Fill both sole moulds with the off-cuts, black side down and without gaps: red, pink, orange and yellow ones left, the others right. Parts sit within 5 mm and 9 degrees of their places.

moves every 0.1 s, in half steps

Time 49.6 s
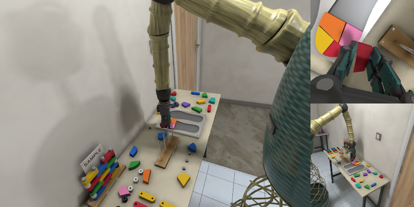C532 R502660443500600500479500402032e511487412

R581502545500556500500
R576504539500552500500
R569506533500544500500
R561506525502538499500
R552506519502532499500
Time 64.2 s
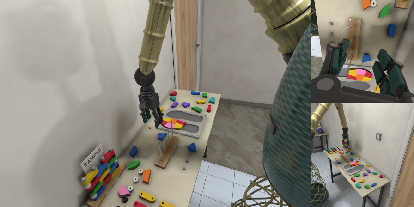C532 R481618397500600500421500561063e532452395

R422512392498516501500
R425522393500516500500
R425534393501516502504
R426546397499516503500
R430560406499516503504
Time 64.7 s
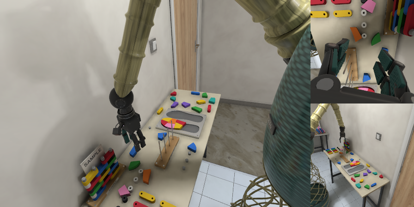C532 R461625368501600501431500572066e519463372

R439578416498514501500e439578446
R449592429498510501500e438588479
R461598447499508503500e444590501
R474596466499506503503e451584508
R483586477499504503500e457578512
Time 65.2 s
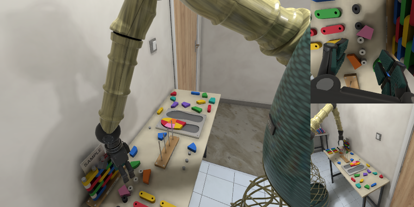C532 R448648351501600500438500578070e503485365

R490576487e467566506
R495566493e474556501
R499552498501500502500e480544504
R500536500e486532508
R500522500e492520508
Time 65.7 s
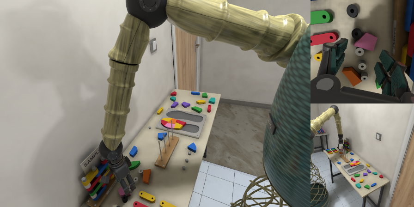C532 R447664349500600500439500579070e497499367

R502510499
hold
hold
hold
R502506505500494500496
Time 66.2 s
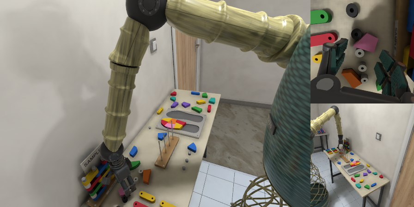C532 R447666349500600500439500579070e496500367

R504514509500488500500
R503520507500490500500
R501522502
R500522500500498500500
R500518500
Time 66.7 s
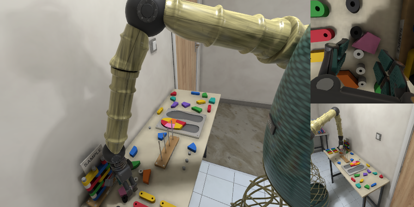C532 R448670350500600500434500575066e495505368

R500512500
R500510500500500500478
hold
hold
hold
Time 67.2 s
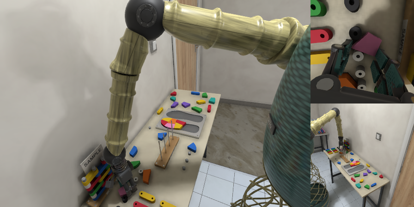C532 R447673350500600500433500575052e494506368

hold
Re499504518
Re498506536
Re499508546
R501502502e498512549
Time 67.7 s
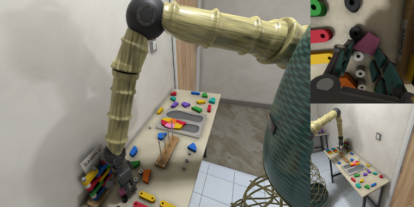C532 R447673350500600500433500574046e494507374

Re499514553
Re500516555
Re500522559
Re501524563
Re502528565
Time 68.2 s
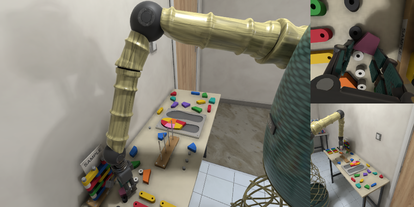C532 R447672350500600500433500574046e494512389

R503504501e504534568
Re506540574
Re508544573
Re510548572
R502504499e513552573
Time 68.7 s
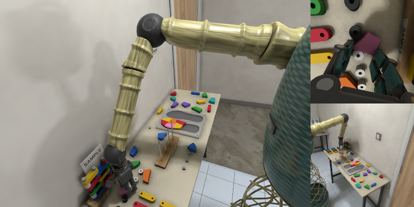C532 R447672350500600500433500574046e496521407

Re514560572
R502494499e514552562
R502470499e513512540
R509448500500504500500e515470524
R524444500500512500500e516452517
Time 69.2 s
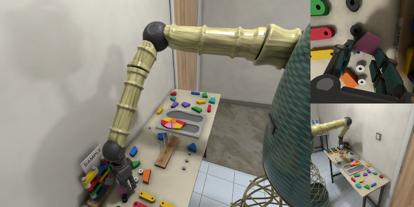C532 R448667351500600500434500575046e500526420

R550458504500522500500e518448516
R580476513500536500500e520444515
R599490517500546500500e519448513
R607494520500550500500e520452515
R608494522500552500500e520452511
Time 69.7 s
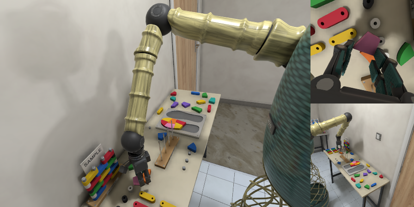C532 R469660354499600500463500593046e505512424

R607496525501552497500e519462513
R602498529501552497500e520472522
R600498534500554500500e528492549
R599498541500556500500e538508571
R593500548499558498500e543516577
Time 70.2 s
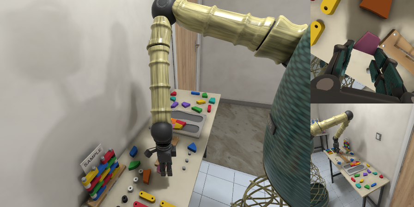C532 R497659363499600500512500599046e512507434

R588502555499558498500e549518581
R580500563502558499500e559520590
R573500571502558499500
R565500578500558500500
R558500586500558500500
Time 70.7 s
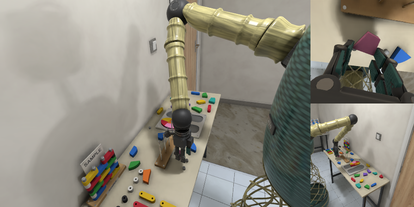C532 R518659380499600500562501578046e530512459

R549502592502556499500
R540502596502556499500
R533502599502554499500
R527502602502554499500
R522502604502552499500e620508563
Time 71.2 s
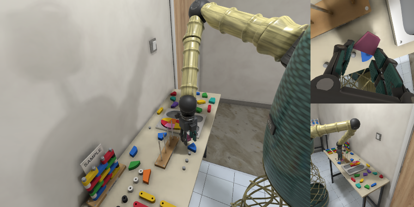C532 R528660407499600500593501537046e561515482

R517504602502550499500e616510554
R512504595502546499500
R507504584502540499500
R504504575502534499500
R504504564502528499500
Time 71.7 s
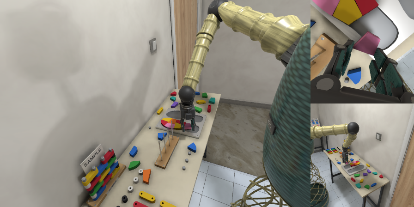C532 R530661431500600500600500497046e587517493

R504506553502524499500
R501506541500518500500
R501508528500512500500
R501508517503508501500
Re509508505
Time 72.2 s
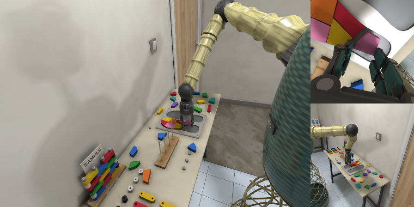C532 R531663442500600500598500482046e595519495

hold
hold
hold
R497502499
R493504499
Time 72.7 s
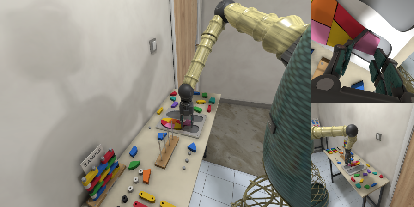C532 R531664442500600500598500481046e595520495

R495508498
R497512499
R498514501
R498514501
R498512501
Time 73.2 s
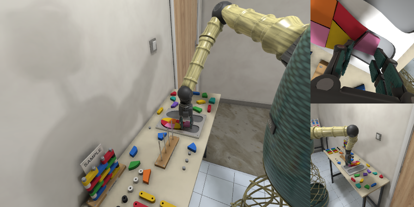C532 R530667442500600500598500481046e592521495

R498510501
R501508502
R503504501500498500500
hold
R500500500500500500512
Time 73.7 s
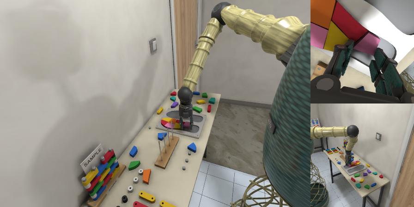C532 R530669443500600500598500482046e591522495

hold
hold
hold
R499494498
R497472497500498500500
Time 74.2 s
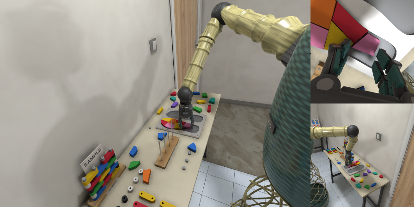C532 R530668443500600500598500482058e591522495

R488450497500496500500
R458446494500484500500
R425456489499472498503e442464478
R401476483499464498500e413474471
R390492479500458500504e393484462
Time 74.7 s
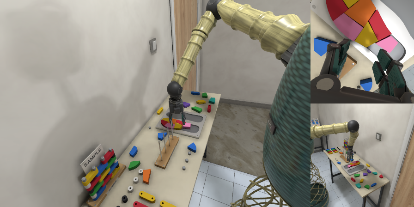C532 R513658440500600500600500504063e582514491

R391498476500456500500e392492458
R392498473500454500503e404500461
R396498467498452501500e413506462
R402500460498452501503e419510461
R408500449498450501500e423510460
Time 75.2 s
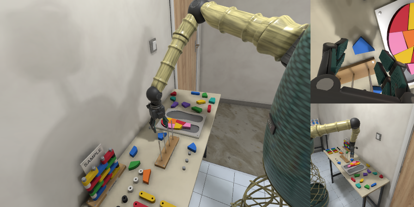C532 R485657431501600500588499547070e556514480

R416498439501448502503e424514457
R427498429501448502500e428512455
R440500419498448501503e431514454
R456500410498448501500e438508453
R470500402499448503503e441506452
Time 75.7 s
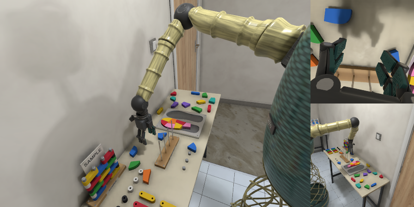C532 R469658410501600500556500583077e537517467

R481498397499450503500e442504449
R491498395500452500503e443504446
R498500392500454500500e449500448
R505500393500456500503e450502446
R509500402498462501500e455504448
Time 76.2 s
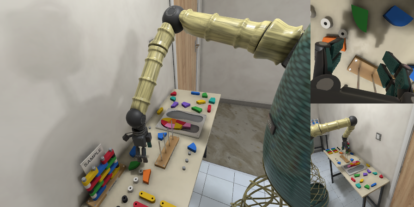C532 R468657382500600501515499599084e522518452

R511502410498466501503e462502453
R510510423498470501500e465508456
R508516435500476500500e467514460
R508526453499482498500
R506532469499488498500
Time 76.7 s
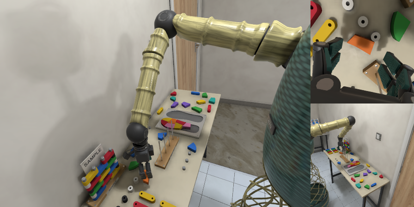C532 R470662365500600500492500600087e512520441

R503532483500494500500
R501524493
R499512498
hold
hold
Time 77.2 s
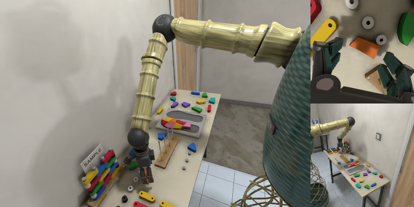C532 R470666363500600500491500600087e509524438

R500512500498500501496
R501524502e496522500
R503528501500500500500e496524500
R502524499e494522496
R500518500
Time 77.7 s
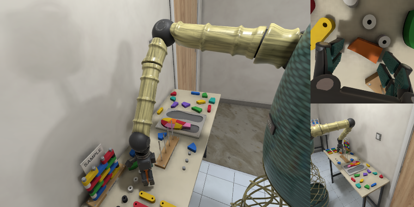C532 R471672363500600500491500600083e509528438

R500510500500500500478
R500506500
hold
hold
R502498499
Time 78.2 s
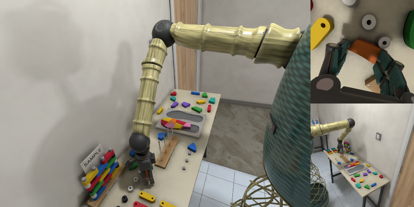C532 R471673363500600500491500600064e508529437

R501472497
R499442503e517458514
R491422519500506500500e530446528
R485420541500514500500e539448540
R473434573500524500500e546460550
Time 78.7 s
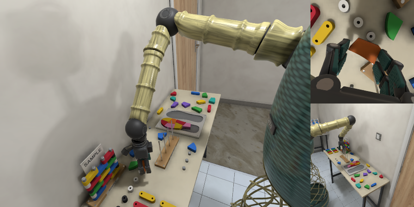C532 R468656369500600500498500600062e514519443

R467454598500532500500e552474558
R463470610500538500500e553488560
R465476614502540499500e551494556
R469482614502540499500e549496553
R474486614500542500500e547498547
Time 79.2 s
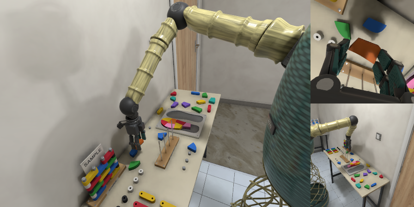C532 R459649399500600500533500594062e528515458

R483488615500544500500e545498543
R495492612502548499500e547498543
R512494606503552501500e551494541
R528496599503554501500e555490541
R551498585503556501500e559484540
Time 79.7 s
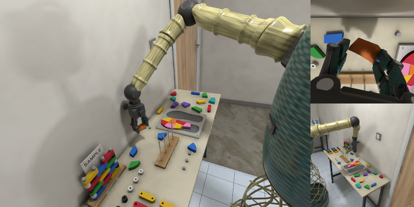C532 R461647428500600500573500569062e542514470

R570498570500556500500e565480539
R591502552500554500500e569478537
R601504536502552499500e573476536
R610506521502548499500e571478532
R614510511502544499500e570482530
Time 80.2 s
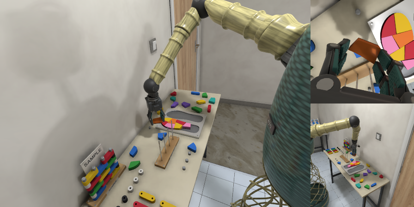C532 R487649439499600500596501527062e561508480

R616512501502542499500e567486527
R617516497502540499500e566494526
R609518494501536497500e561502525
R599522491499530498500e556510523
R584526491500526500500e546516521
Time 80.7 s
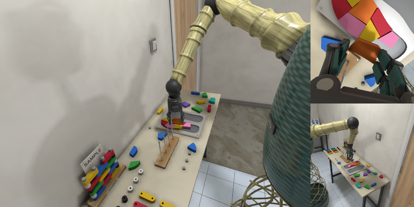C532 R516654438499600500600501494062e579507488

R571530493502522499500e537524519
R554532494501516497500
R541534495499512498500
R523530497
R512524497
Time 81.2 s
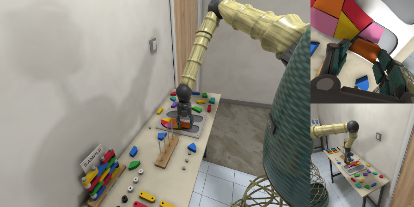C532 R527662437500600500598500482062e585514492

R504512498502502499500
hold
R500498500500500500500
hold
hold
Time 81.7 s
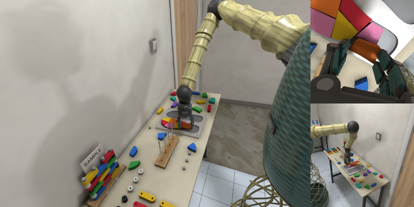C532 R528663437500600500598500481062e584515492

R497510499
R496518500
R496518502
R499516503
R499514503
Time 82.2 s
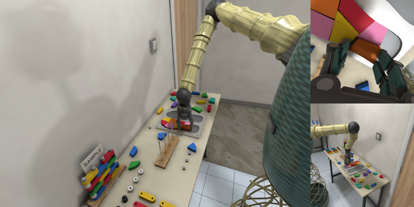C532 R527668438500600500598500481062e582517491

R499512503
R500508500
R499504498
hold
R499500498500498500513
